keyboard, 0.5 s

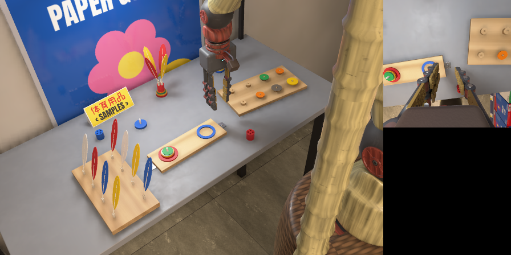R 26 768 907, -1 100 -1, 87 1 50, 37. Base. Camera 873, -5 70 72, 100 7 0

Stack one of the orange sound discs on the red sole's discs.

> d106 f16 w80 e2
